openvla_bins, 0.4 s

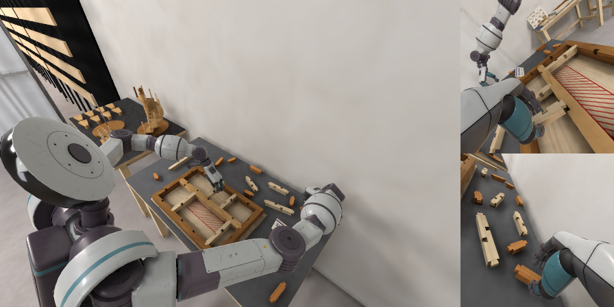R 462 295 1204, 6 78 63, -11 -62 78, 33, tips 21 31 153, 33 85 155, 9 85 154. L -86 216 1297, 12 73 67, -71 -41 57, 19, tips 21 -38 153, 34 -77 154, 9 -77 154. Base. Camera 1848, -6 -78 -63

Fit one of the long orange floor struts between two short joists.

130 141 138 128 128 128 72 128 128 128 128 128 128 128 128 128 126 135 131 128 127 128 7 128 128 128 128 128 128 128 128 128 128 128 128
